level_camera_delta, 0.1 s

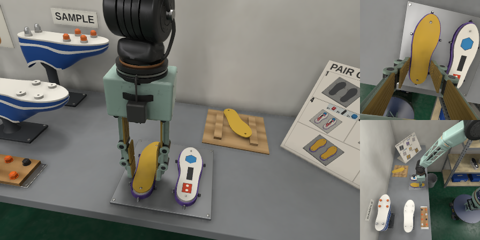R -55 406 391, 0 100 0, 100 0 -8, 53. Camera 453, 4 56 83, 100 -7 0

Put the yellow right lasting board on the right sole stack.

R500497500500500500507
